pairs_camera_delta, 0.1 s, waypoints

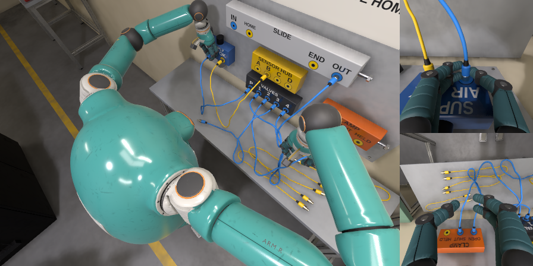R 292 72 635, 22 41 88, -68 -58 44, 24, tips 0 -21 145, 12 20 146, -12 20 146. L 48 -371 1017, 23 39 89, -65 -62 44, 8, tips 0 13 145, 12 -13 146, -12 -13 146. Base. Camera 1675, -13 -49 -86

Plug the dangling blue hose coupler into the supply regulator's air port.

R: position x=+1 y=+0 z=+0 grip=+1 thumb thumb_x=+0 thumb_y=+0 thumb_z=+0 index index_x=+0 index_y=+0 index_z=+0 middle middle_x=+0 middle_y=+0 middle_z=+0 | L: position x=+0 y=+1 z=+0 rotation rx=+0.1 ry=+0.1 rz=-0.4 grip=-8 thumb thumb_x=+0 thumb_y=-32 thumb_z=-20 index index_x=+0 index_y=+28 index_z=-15 middle middle_x=+0 middle_y=+27 middle_z=-14 | base forward=+0 left=+0 turn_left=+0.0
